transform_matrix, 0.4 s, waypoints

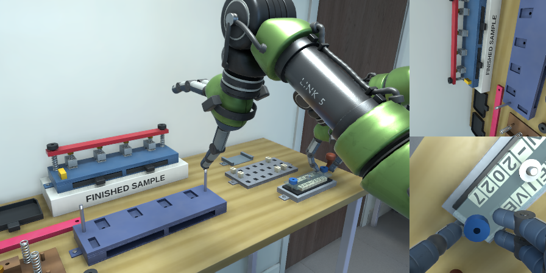R 572 -291 55, 0 1 -100, 68 74 1, 30, tips 0 -24 145, 12 23 146, -12 23 147. L 519 221 290, 83 0 -55, -55 0 -83, 126, tips 0 75 145, 12 -74 147, -12 -74 147. Base. Camera 42 534 471, 77 -54 -34, -57 -82 2
right matrix: -0.735 0.678 0.003 0.572 0.678 0.735 0.006 -0.291 0.002 0.007 -1.000 0.055; gripper: 0.030; thumb: 0.000 -0.024 0.145; index: 0.012 0.023 0.146; middle: -0.012 0.023 0.147
left matrix: 0.000 -0.551 0.834 0.519 -1.000 0.003 0.001 0.221 -0.003 -0.834 -0.551 0.290; gripper: 0.126; thumb: 0.000 0.075 0.145; index: 0.012 -0.074 0.147; middle: -0.012 -0.074 0.147
base: 0.000 0.000 0.000

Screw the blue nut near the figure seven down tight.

right matrix: -0.959 -0.285 0.001 0.572 -0.285 0.959 0.003 -0.292 -0.001 0.002 -1.000 0.056; gripper: 0.029; index: 0.012 0.022 0.146; middle: -0.012 0.024 0.147
left matrix: -0.001 -0.552 0.834 0.519 -1.000 0.002 0.001 0.221 -0.002 -0.834 -0.552 0.290
